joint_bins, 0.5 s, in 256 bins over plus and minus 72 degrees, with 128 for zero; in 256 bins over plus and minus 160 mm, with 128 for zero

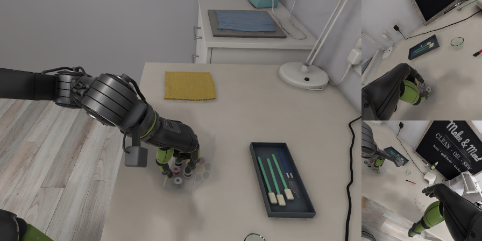R joints 111 30 -79 123 -100 100 -90, 398 -56 215, 0 0 -100, 100 0 0, 96, tips 15 -12 123, 21 106 124, 4 106 125, -13 107 122, -28 104 102. L joints 56 33 -47 106 30 -103 62, 543 189 50, 1 -1 -100, -95 -32 -1, 13, tips 15 -27 125, 16 -67 126, 6 -44 73, -10 -41 65, -21 -39 59. Torso joints 251. Camera 544 -120 465, 0 75 -66, 100 1 2

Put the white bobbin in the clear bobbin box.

128 128 128 128 128 128 128 255 128 128 128 128 128 128 128 128 128 128 128 128 128 128 128 149 132 126 134 147 113 133 34 128 128 128 128 128 128 128 128 128 128 128 128 128 128 128 128
